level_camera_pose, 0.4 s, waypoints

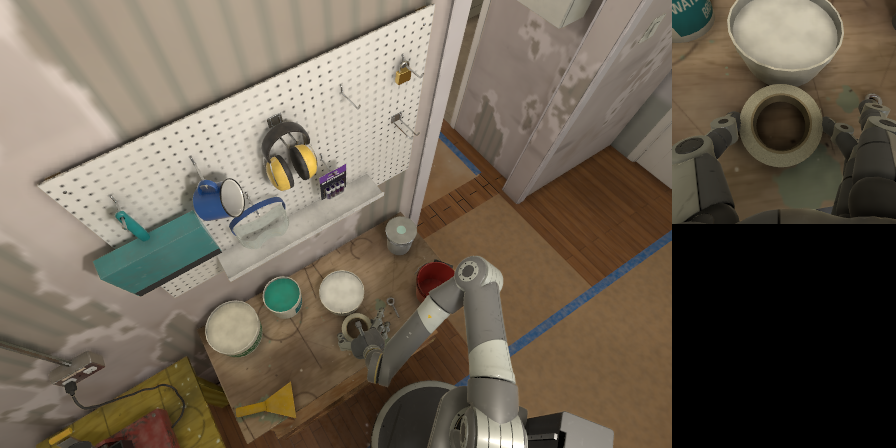R -1 1484 383, -23 75 62, 92 -3 38, 104, tips 0 -68 176, 30 104 172, 0 59 178, -30 106 171. Camera 1519, -5 87 49, 100 6 0
R500871346477575562592497538104t500500500i500500500m500500500r500500500

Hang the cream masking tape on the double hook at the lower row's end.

R502856343477574563592496538088t500506501i500502498m500494500r500508495
